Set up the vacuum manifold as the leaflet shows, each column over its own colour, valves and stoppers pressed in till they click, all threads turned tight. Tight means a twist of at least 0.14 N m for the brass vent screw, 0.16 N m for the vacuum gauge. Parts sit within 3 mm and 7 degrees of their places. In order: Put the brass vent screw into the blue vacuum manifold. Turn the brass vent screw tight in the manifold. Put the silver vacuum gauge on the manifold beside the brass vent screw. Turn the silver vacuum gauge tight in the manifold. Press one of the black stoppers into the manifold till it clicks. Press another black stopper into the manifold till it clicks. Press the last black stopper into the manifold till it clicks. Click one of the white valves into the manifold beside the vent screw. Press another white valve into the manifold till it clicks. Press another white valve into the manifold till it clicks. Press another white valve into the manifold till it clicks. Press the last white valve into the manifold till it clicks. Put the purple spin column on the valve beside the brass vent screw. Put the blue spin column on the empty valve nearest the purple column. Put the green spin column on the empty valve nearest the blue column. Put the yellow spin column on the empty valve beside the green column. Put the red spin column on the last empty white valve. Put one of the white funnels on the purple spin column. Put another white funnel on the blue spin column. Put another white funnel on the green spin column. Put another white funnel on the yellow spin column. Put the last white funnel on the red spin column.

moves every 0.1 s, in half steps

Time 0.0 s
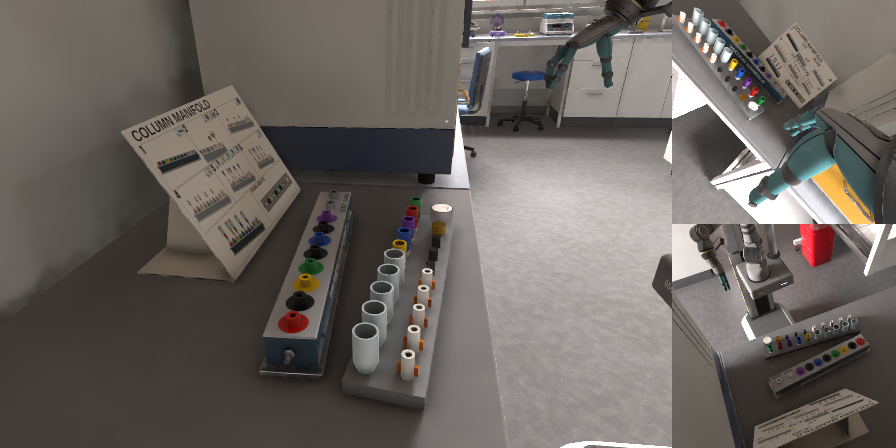C526 R610535469500600500401500512081t513490603i518589604m503590605e676501403

R498500502
B503501499
B512502498
R496500499 B525504496
B537507493
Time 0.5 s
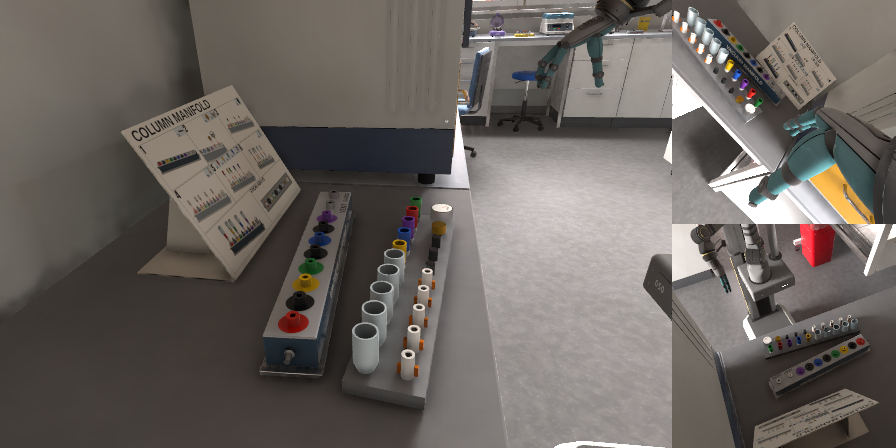C526 R604535470500600500401500513081t513490603i518589604m503590605e670501403

B547509491
B556510490
B562510489
B564511488
B564511488
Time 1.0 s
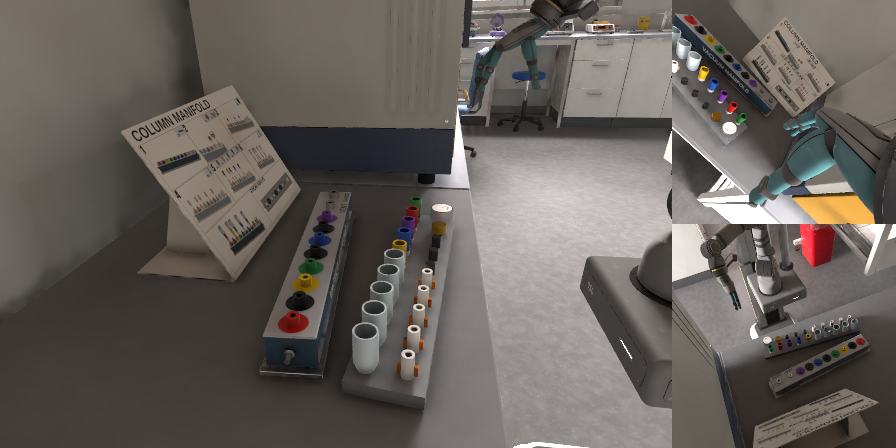C526 R575535471500600500401500517081t513490603i518589604m503590605e641501402

B563511488
B558510489
B551509491
B542508493
B531506494
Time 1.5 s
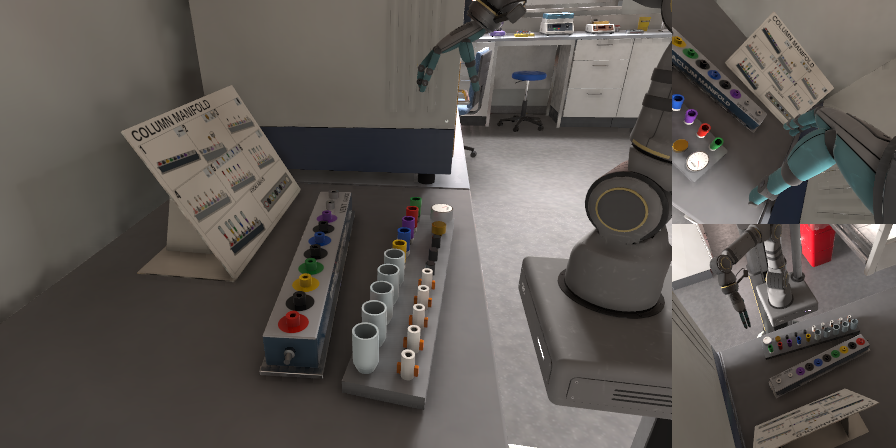C526 R549535474500600500402500520081t513490603i518589604m503590605e611501402

B518503496
hold
hold
hold
hold
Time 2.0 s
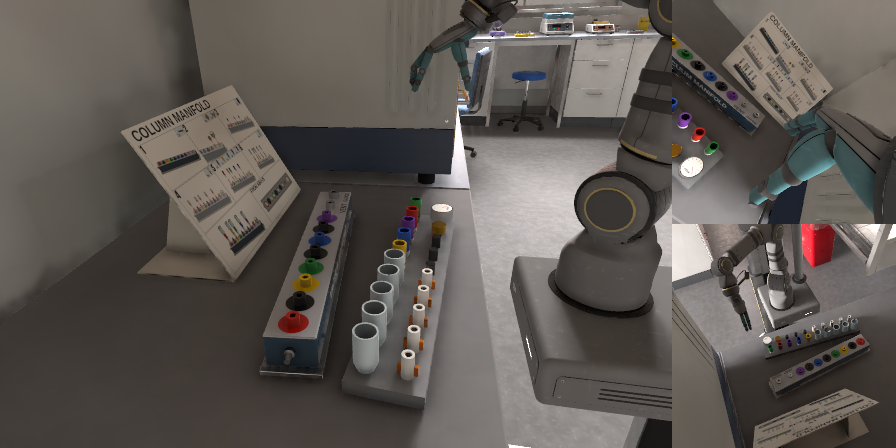C526 R548535474500600500402500521081t513490603i518589604m503590605e607501402

hold
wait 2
R498506502e500506500
R498520502e500520500
R498534500e500536500
R500540500e500542500
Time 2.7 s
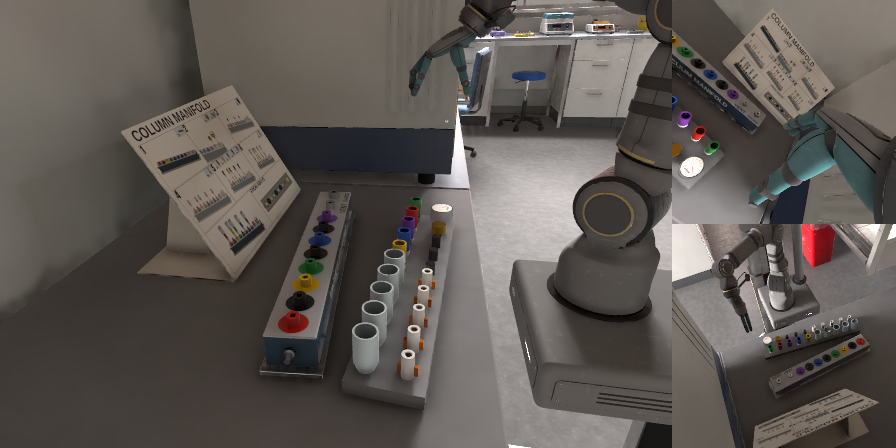C526 R547538474500600500402500521081t513490603i518589604m503590605e607503402

R500532500e500534500
hold
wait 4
Ri501500500
Ri502500500m501500500
Rm502500500
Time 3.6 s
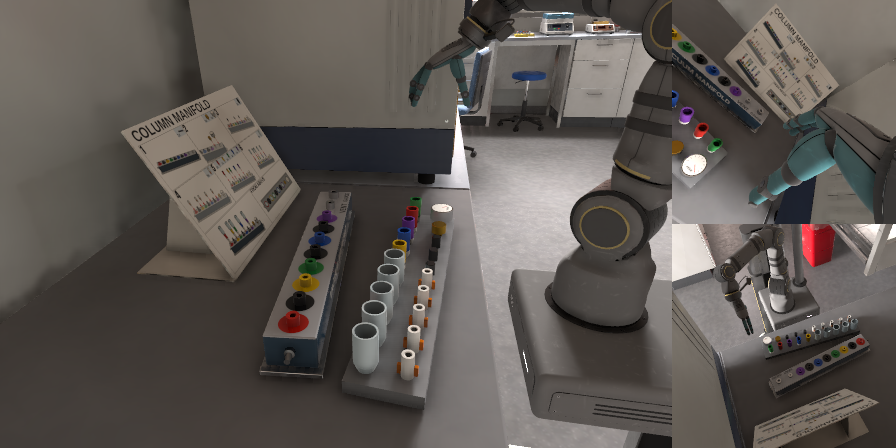C526 R547542474500600500402500521081t513490603i519589604m504590605e607508402

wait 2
R498500502
hold
Rt500501500i500496501m500498500
R497502494500496500500t500507501i500490501m500493500
R496506485500490500500t500512501i500486501m500488500
R494526469500480500500t500515501i500488500m500488500
R494552455500470500500i500496500m500489500
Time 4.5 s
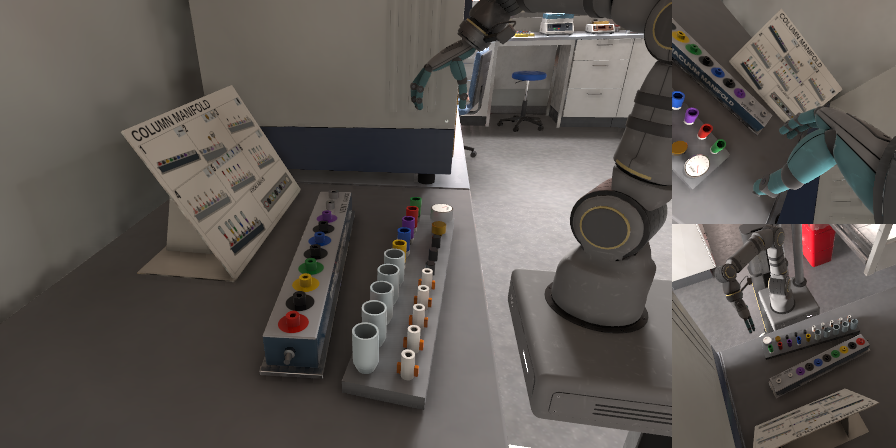C526 R547544472500600500401500516064t513501605i520575606m505579605e608508401

R494574443500462500500t500505500i500497500m500495500
R492586438500460500500t500502500i500499500m500499500
R490592436498458500500t501514499i500492500m500494499
R490596436498458498500t500501500i500501500m500499500
R490598436498458500500i501500500m500499500
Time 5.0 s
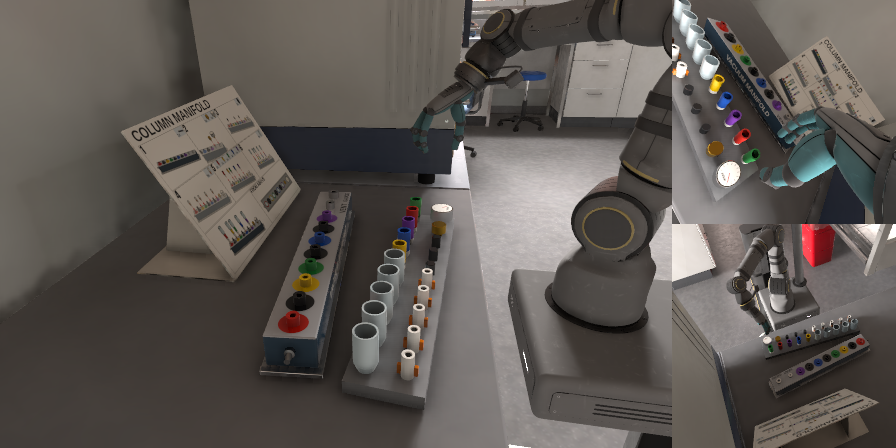C526 R545562459500600500401500486045t513513604i520570606m505571605e611508399

R490596438500460500500i500502500
R493588447500464500500
R494576457500472500500
R496558469500480500500
R496540481500488500500
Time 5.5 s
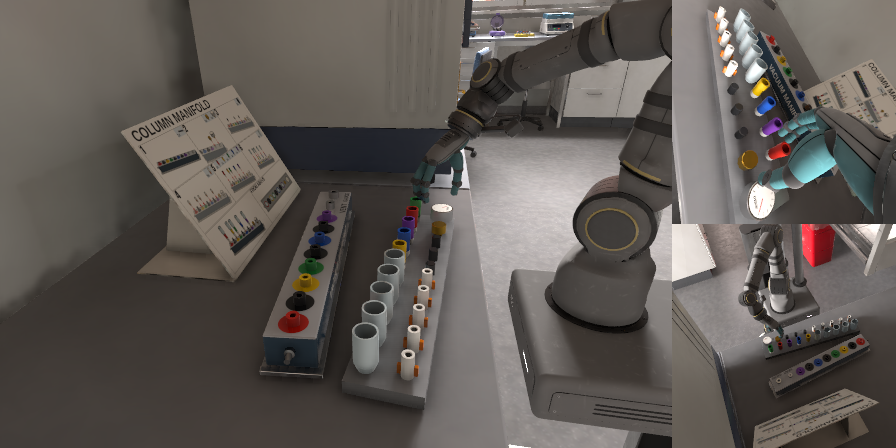C526 R544580447500600500408500462053t513507605i520572606m505572605e611508401

R497522492
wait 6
R498498502
hold
hold
hold
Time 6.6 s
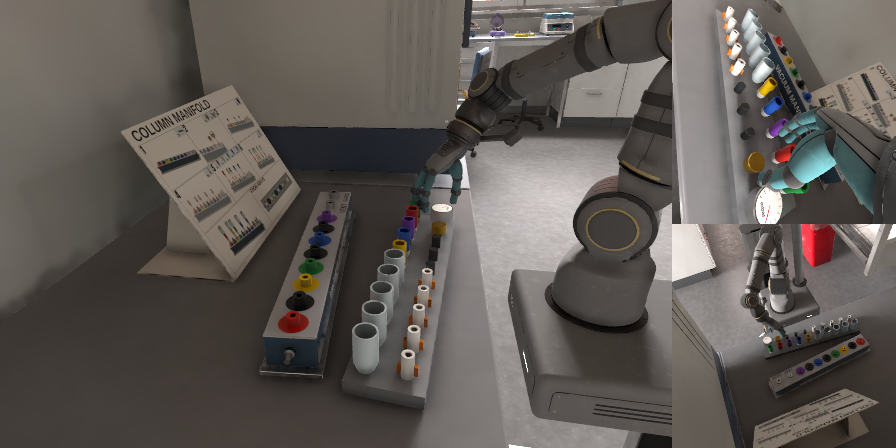C526 R544583446500600500408500460053t513507605i520572606m505572605e610508402

R500520502t500504500i500497500m500496500
R500540502t500505500i500496500m500495500
R500554502i500496500m500495500
R500554500t500504500i500496500m500495500
R500544500t500504500i500495500m500495500
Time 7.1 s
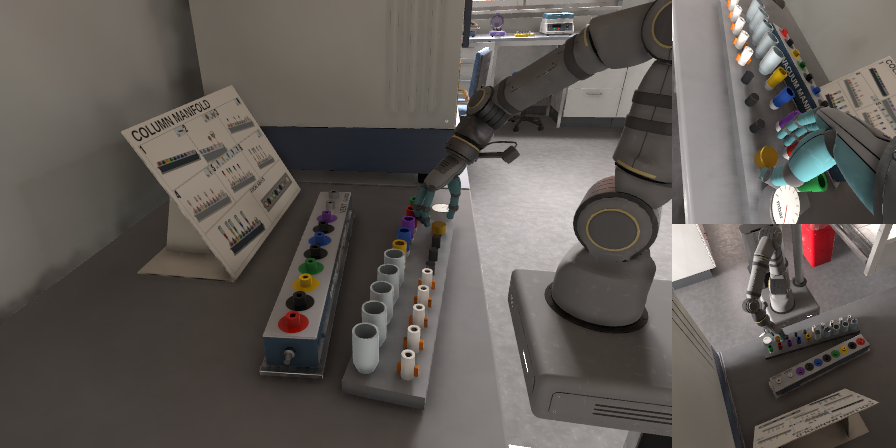C526 R544592446500600500408500460042t513512605i520567606m505566605e607508404

R498532500500498500500t500504500i500495500m500495500
R498518500t500504500i500495500m500495500
R498508502t500504500i500494500m500495500
Rt500504500i500494500m500495500
Rt500505500i500494500m500495500
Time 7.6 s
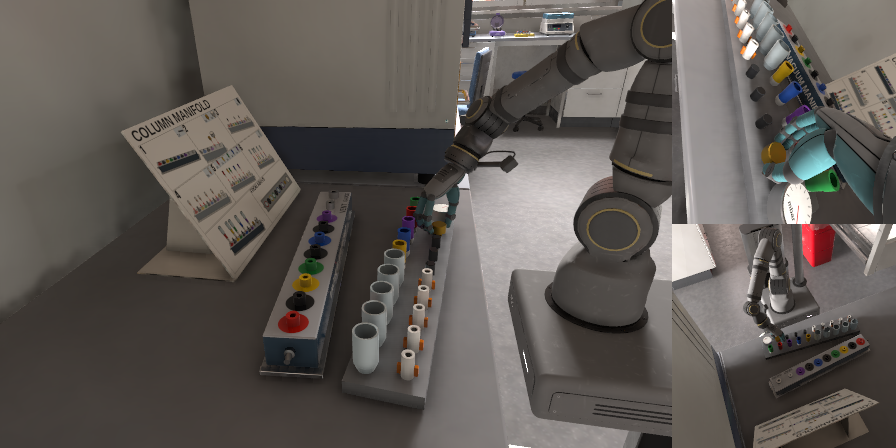C526 R544595446500600500409500459030t513517605i520559606m505559605e605507406

Rt500505500i500494500m500495500
Rt500505500i500494500m500495500
Rt499500500i500499500m500495500
Rm500495500
Rt500506499i500495499m500499500
R500498500t501514497i499492498m500498498
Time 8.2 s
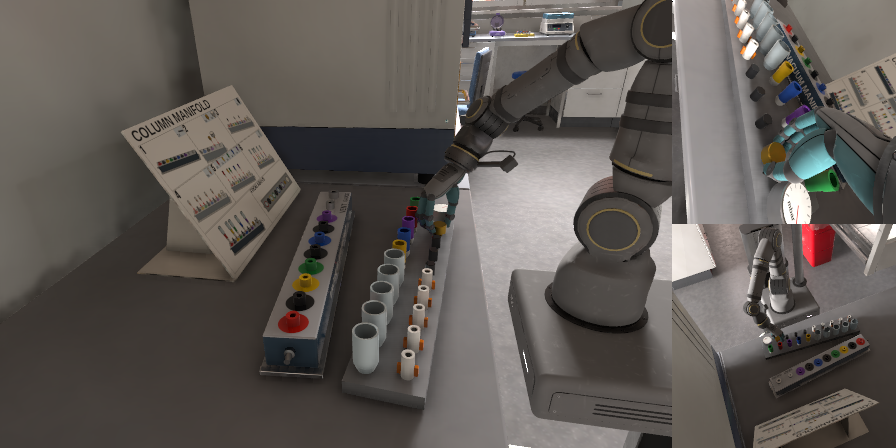C526 R544595446500600500409500459023t512518605i520555606m505553606e605507406

R500486500t501515497m500497498
R498468500m500496498
R494440503500498500500t502513497i499492498
R483418506500492500500
R464410511500482500500t502514497m500495498
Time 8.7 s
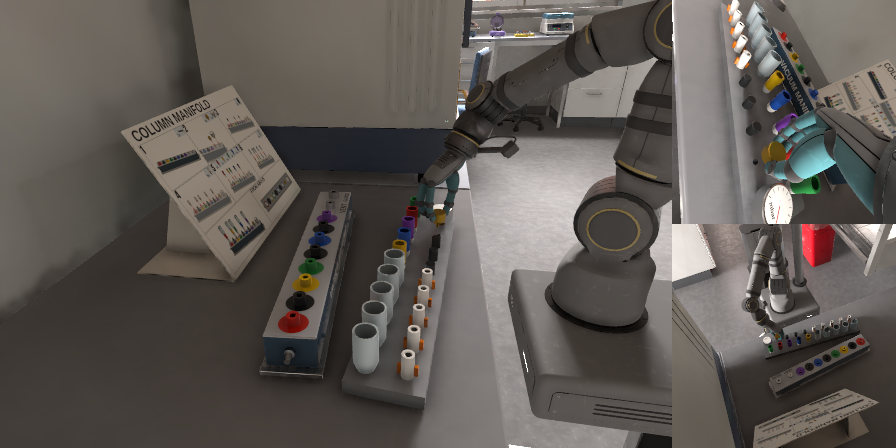C526 R543586447500600500410500457021t512521605i520555606m505553605e608508404

R441414516500468498500t503515496i499491497m500494498
R427432520498460498500t503517495i498490497m500494497
R418452523498456500500
R416470525500456502500
R416482525500454502500
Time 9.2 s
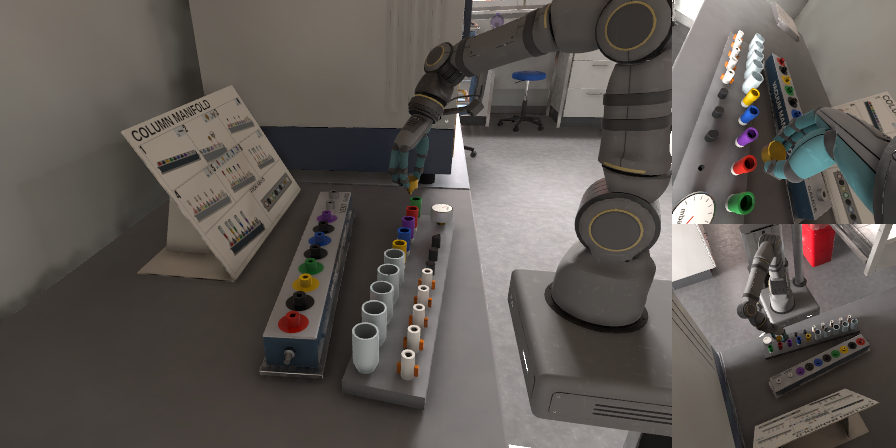C526 R530573450501600500423500437020t513521605i520555606m506553605e594508412

R416490523500454500500
R416496523500454500500
R416500523500454502500
R418504525500456502500
R418510525500456502500
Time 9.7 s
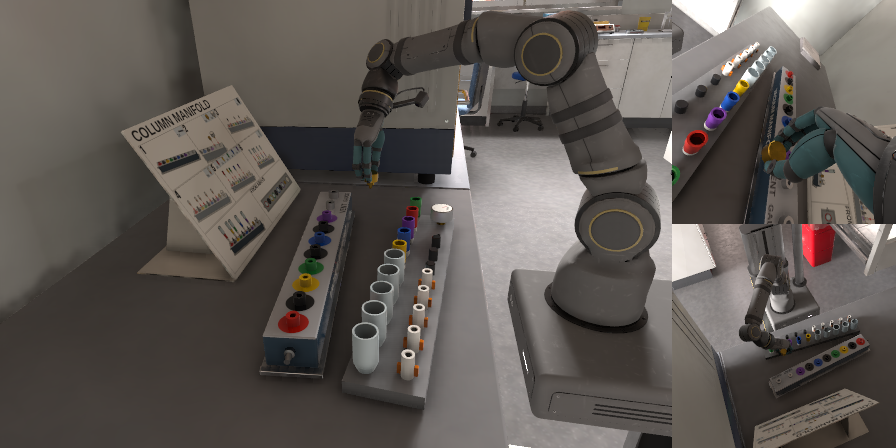C526 R512571455500600500449500414020t513521605i520555606m506553605e573516425

R418516525500456500500
R420524524500456500500
R427528520502460502500
R446530515502470502500
R466524510502482502500
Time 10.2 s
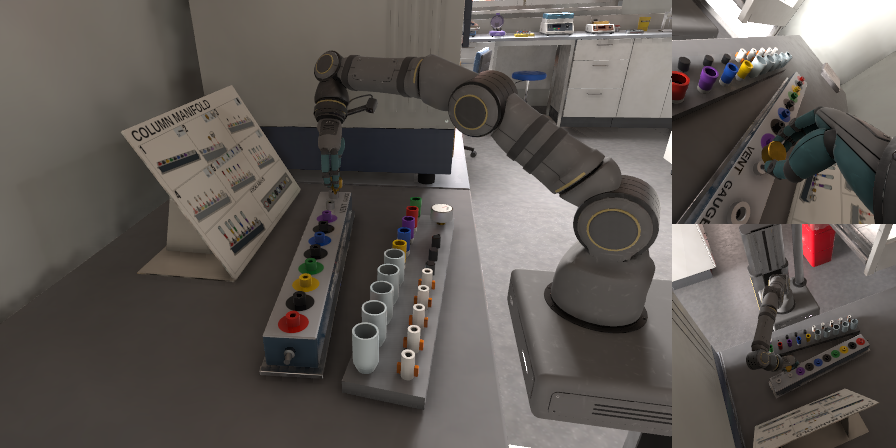C526 R494576461501600500481500402020t513521605i520555606m506553605e555539438

R485516504
hold
hold
hold
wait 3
R502498500
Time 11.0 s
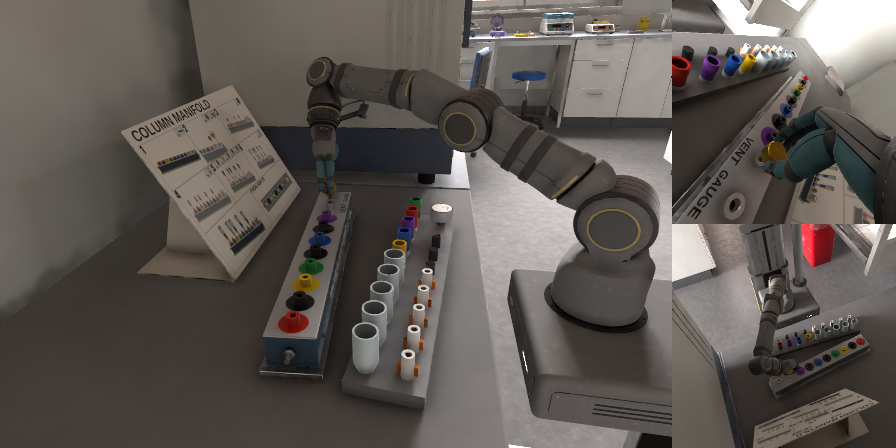C526 R492578461500600500485500401020t513521605i520555606m506553605e553543440

hold
hold
R500498500
hold
hold
R500502500
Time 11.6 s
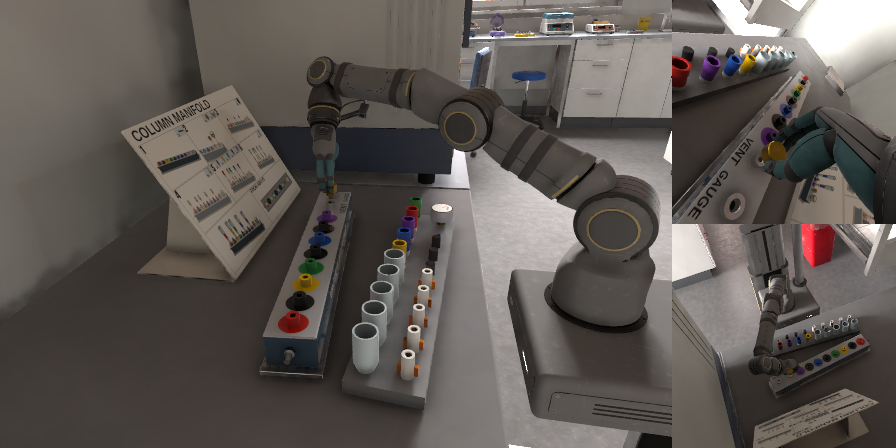C526 R492578461500600500485500401020t513521605i520555606m506553605e553543440

R498506502
R498510502
R500514502
R500514500
R500512500
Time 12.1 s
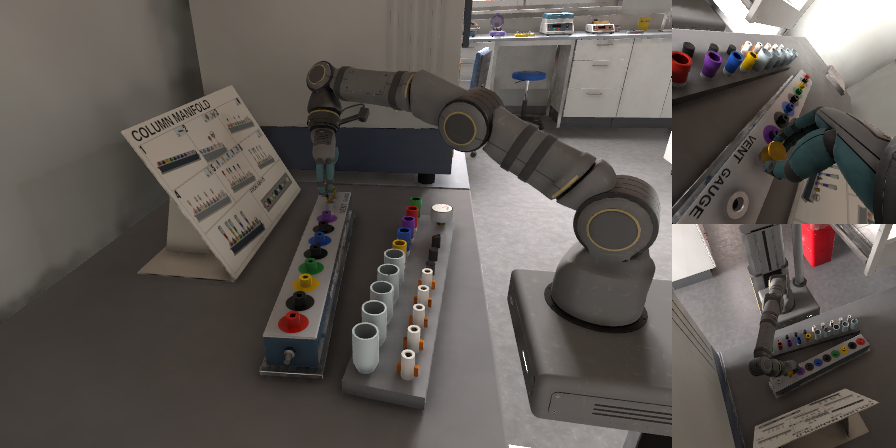C526 R492581461500600500485500401020t513521605i520555606m506553605e553543440

hold
hold
hold
R502500500t503518495i499488496m499494498
R502500500500506500500t503520494m499493498
R500500500500536500500i498487496
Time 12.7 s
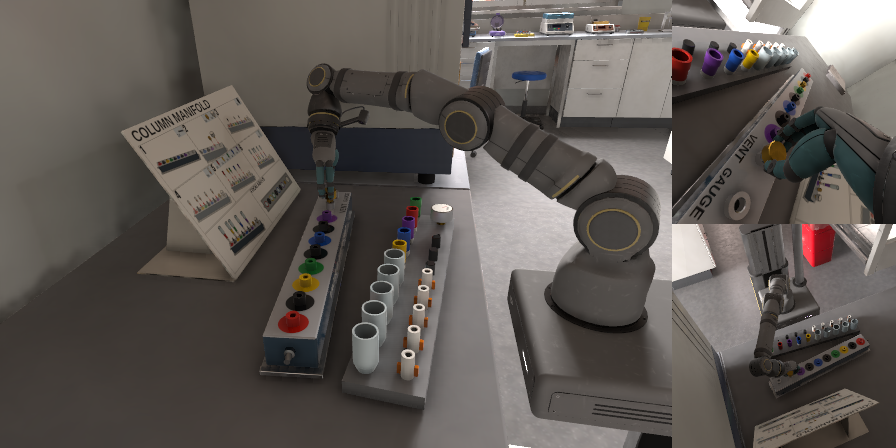C526 R492582461500600500485500401020t513521605i520554606m505553605e553542439

R500500502500572500500
R500500502500602500500
R500500502500620500500
R500500502500628500500
R500500500500632500500
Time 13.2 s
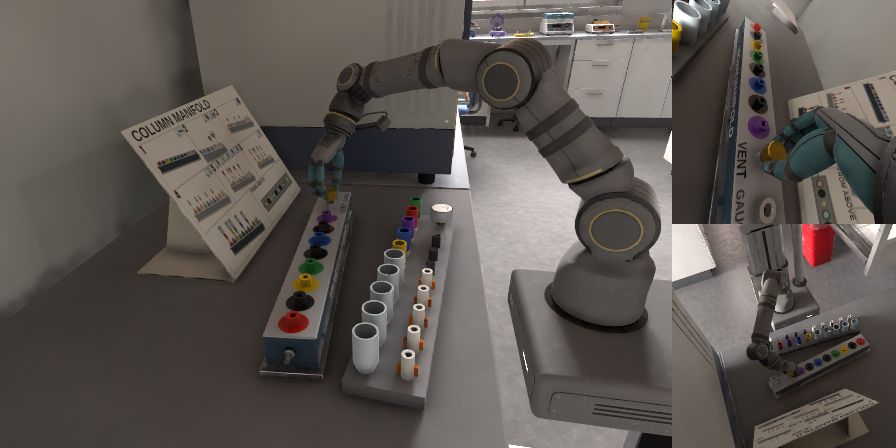C526 R492582462501600500423500436020t513521605i520554606m505552605e566522428

R502500500500632500500
R502502500500632500500
R502502500500628500500
R502502500502620500500
R500502500502614500500
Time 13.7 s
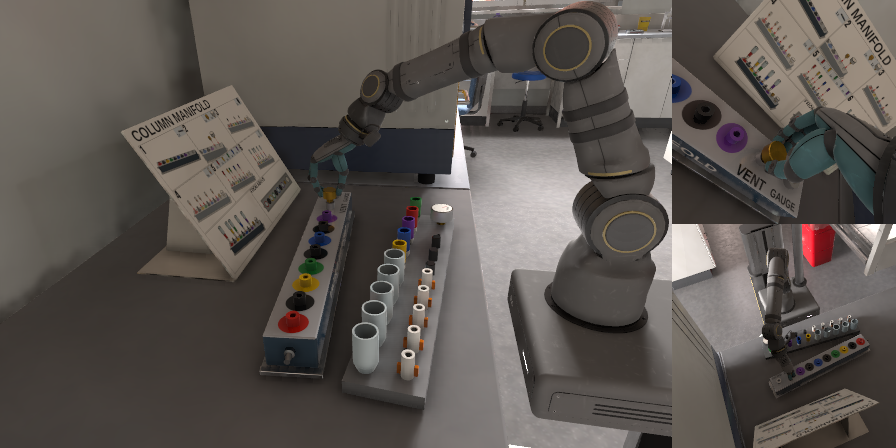C526 R492582462501600499404501528020t512521605i520554606m505553605e578512413

R498502500502610500500
R498502500500610500500e459516428
R498502500502616498500
R498500500502624498500
R498500500504630497500t506520494
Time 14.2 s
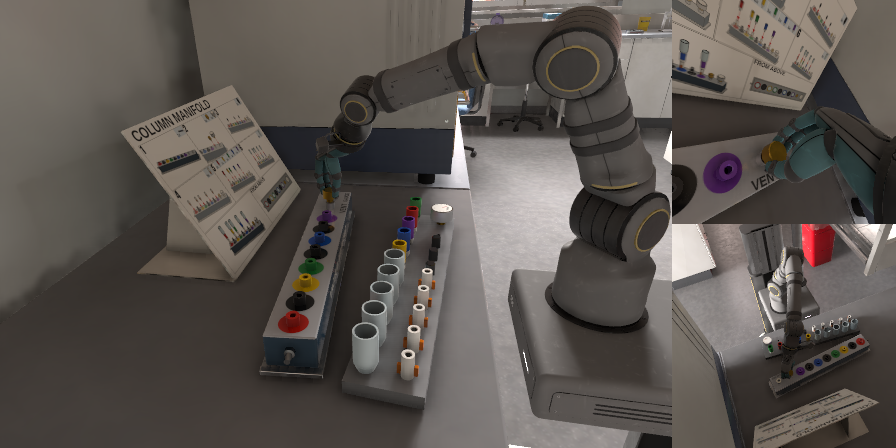C526 R493582462500600498450502587020t512521605i520554606m505553605e569516398

R498500500504634497500
R498500500503634496500
R498500500502634498500
R498502498502632498500
R496502499500628498500
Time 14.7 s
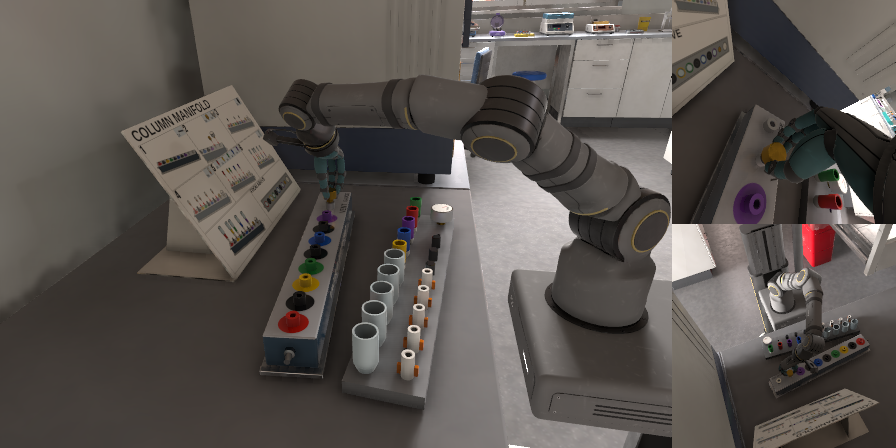C526 R493581462499600500555501584020t512521605i520554606m505553605e548535397

R498502500499596496500
R498502500499554496500
hold
hold
hold
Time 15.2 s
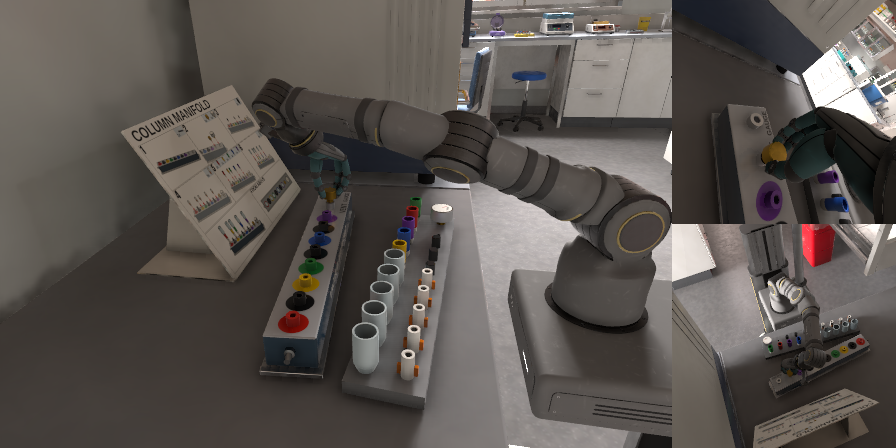C526 R493582462500600500585500553020t511521605i520554606m505553605e541546410

R500500502500500500500
hold
hold
Rt508521494
hold
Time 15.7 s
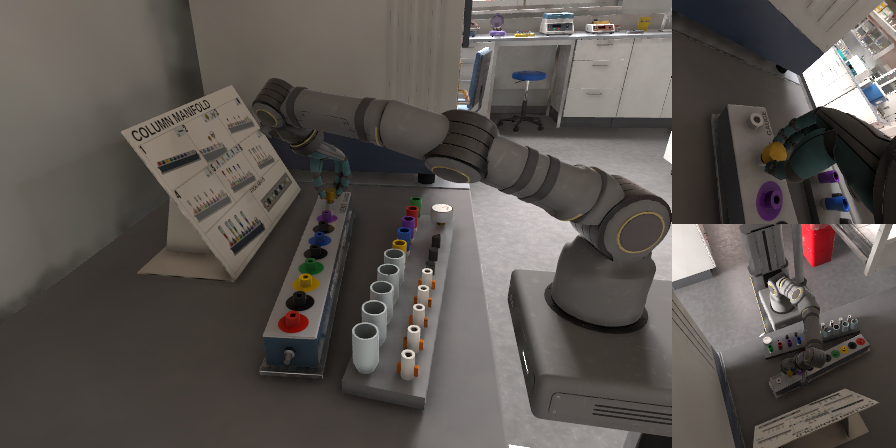C526 R493582462499600500585500553020t512521605i520554606m505553605e541545409

Rt504511498i499493498m500496499
Rt499500500i500499500m500500501
R497502504t499499500i500501500m500501500
Rt500499500i500502500m500502500
R498502502498476498500t501499499i500502499m500502499
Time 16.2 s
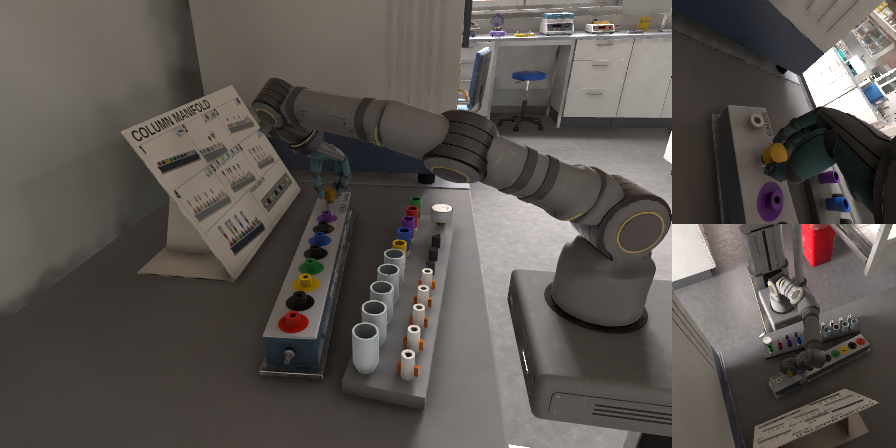C526 R493582462499600500585500553024t511519605i520556606m505555606e541546410

R500502502498436498500t501498500i500503500m500503500
R500500500500398500500t501493499i500508499m500509499
R502500500500376500500t501495500i500507500m500509499
R502500500500368498500t501498500m501505500
R500500500500366498500t501501500
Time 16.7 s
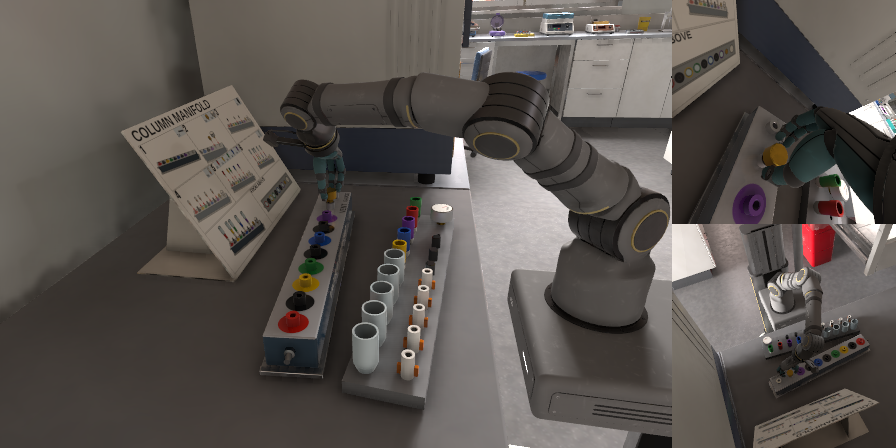C526 R493582462500600499532501595038t512513604i520563606m505564605e553530394

R498502500502366500500
R498502500500366500500
R498502500500370502500t500501500
R498500500500378502500
R498496502502386502500i500499500
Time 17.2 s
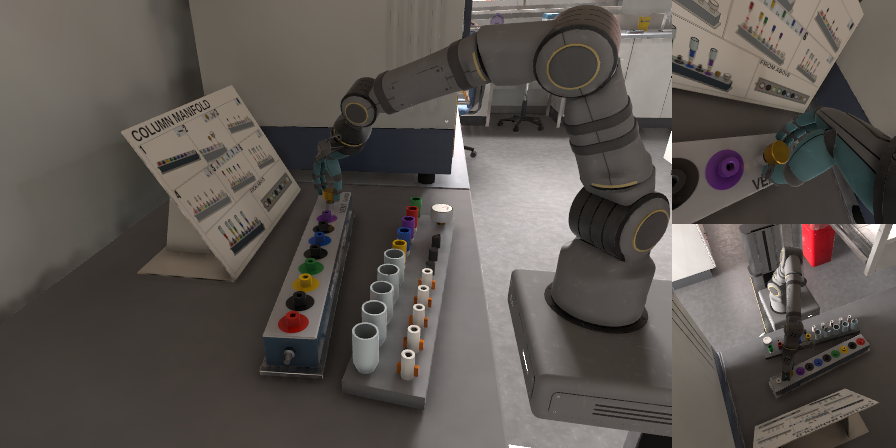C526 R492583462501600498438502579036t513515604i520564606m506563606e573513403

R498494502502390502500
R497494504500390502500
R496496501500384502500
R494498501498376502500
R494498499497370504500
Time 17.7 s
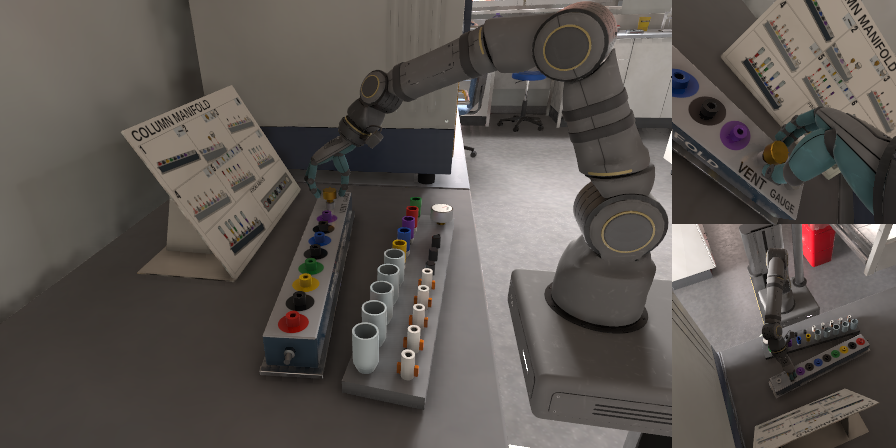C526 R492582462502600501400502505035t513515604i520563606m506563606e577513416

R496498499496368503500
R498498500496366501500
R500500500496366501500
R502502500496372499500
R502502500498382500500
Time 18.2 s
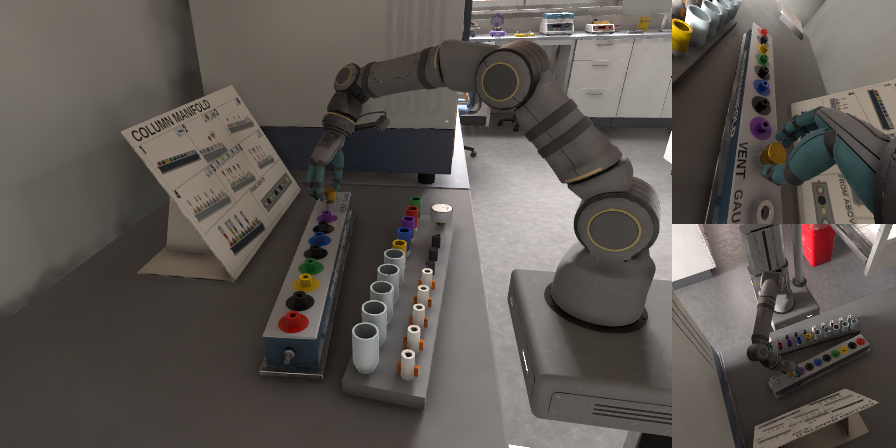C526 R492582461500600500441500419035t513515604i520563606m506563606e563527433

R502502500498398500500
R502500500498432500500
R502500500
hold
hold
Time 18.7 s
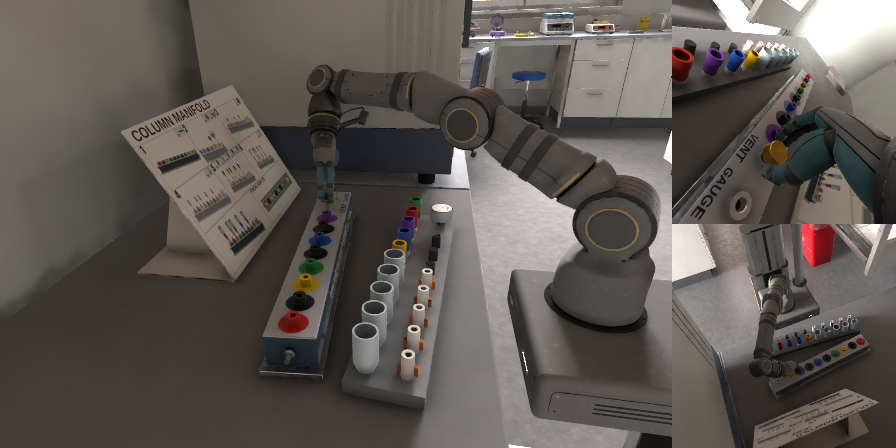C526 R492582461500600500485500401035t513515604i520563606m506563606e554543440

hold
Rt500503500i500496500m500496500
Rt500505500i500494500m500494500
Ri500494500
Rt500504500i500494500m500494500
Rt500499500i500494500m500494500
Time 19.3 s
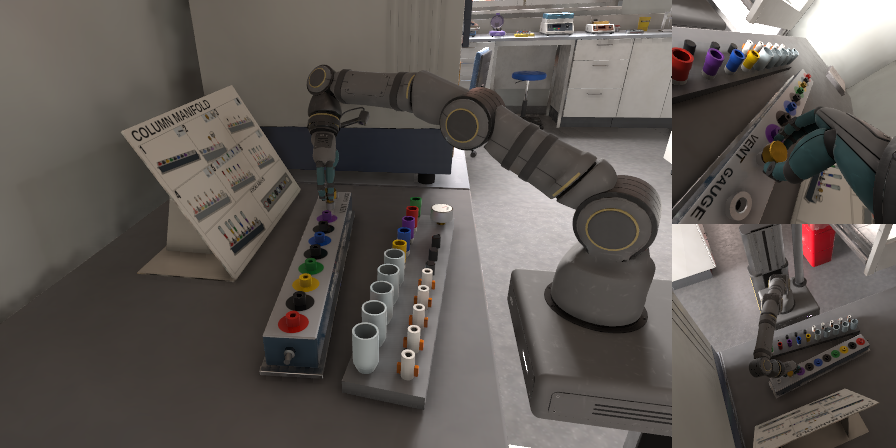C526 R492582461500600500485500401025t513519605i520556606m506557606e554543440

Ri500494500m500494500
Rt500501500i499497500m500499500
R500500502502506500500t501510498i499496498m500497498
R500500502502536500500t501517496i498493497m499494497
R500498502500572500500t502521494i498489496m499491496e546410460
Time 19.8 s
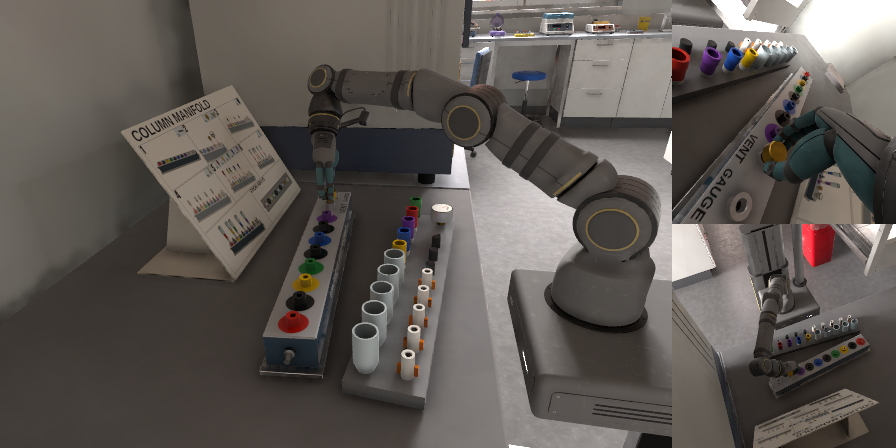C526 R492582461500600500483500401022t513519604i520555606m506554605e555540439

R500498502500602500500
R500498502500620500500
R500498502500628500500
R500498502500632500500t501514497i499491498m500496499
R500498502500632500500t502516496i499491497m500495498
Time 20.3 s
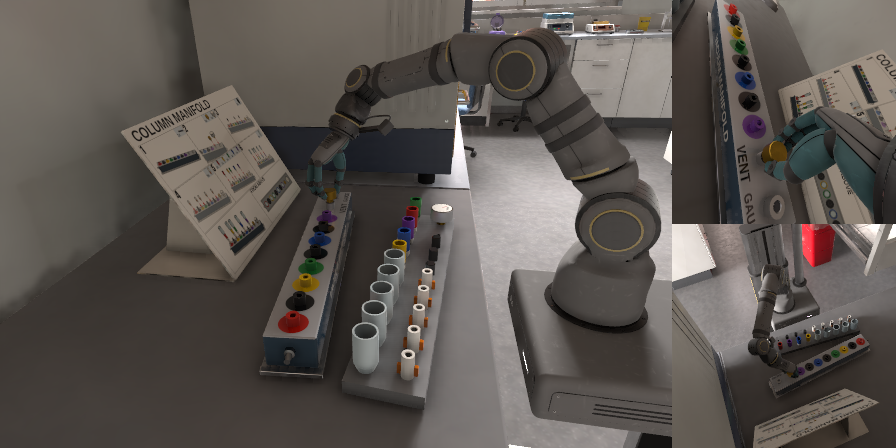C526 R492582462501600500412501453021t512520604i520554606m505552605e569519425

R502500502502632500500t502518495i498490497
R502500502502628500500t503520494i498489496m500493497
R502500502502622500500
R500500502502614500500
R500500500502610500500
